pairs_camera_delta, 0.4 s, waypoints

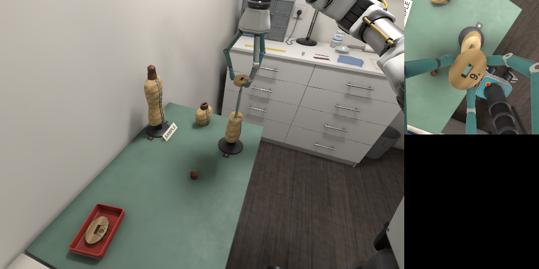R 135 -178 689, -5 76 65, 93 28 -25, 53, tips 0 -36 199, 27 15 199, -29 15 199. Base. Camera 604, 5 -76 -65

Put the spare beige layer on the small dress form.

position x=-1 y=+57 z=+52 rotation rx=+0.3 ry=-2.0 rz=-1.8 grip=-15 thumb thumb_x=+0 thumb_y=+13 thumb_z=-2 index index_x=-7 index_y=-9 index_z=-2 middle middle_x=+6 middle_y=-10 middle_z=-2 | base forward=+0 left=+0 turn_left=+0.0
